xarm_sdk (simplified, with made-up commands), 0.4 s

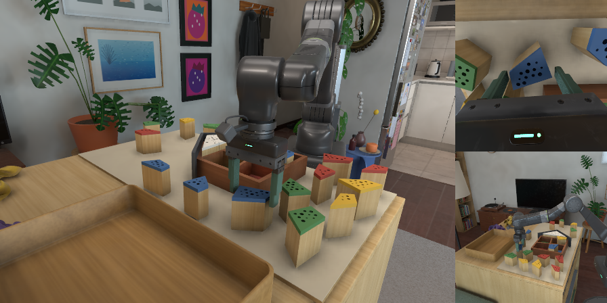R 737 -61 81, 0 0 -100, -28 -96 0, 84. Base. Camera 1226 74 354, -87 -34 -35, -37 93 2
arm.set_servo_cartesian([736.6, -60.7, 81.2, -179.9, -0.2, -16.0])
arm.set_gripper_position(649)
base.move(0.0, 0.0, 0.0)

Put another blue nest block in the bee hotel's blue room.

arm.set_servo_cartesian([734.2, -61.3, 85.9, -179.8, -0.1, -15.2])
arm.set_gripper_position(469)
base.move(0.1, 0.0, 0.0)
